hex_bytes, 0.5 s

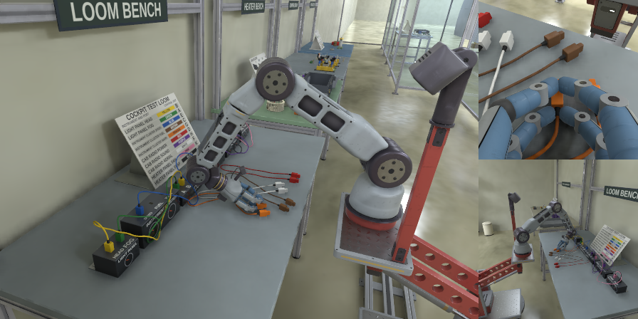R 88 652 995, 80 57 18, 21 0 -98, 0, tips 18 -5 146, 18 7 147, -18 8 147, -18 -10 147. Base. Camera 679, 2 44 90, 100 -4 0

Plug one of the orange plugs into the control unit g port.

86B80779D800800800FFC8008297E48007BD7D58007B17D680084E7D7800800800
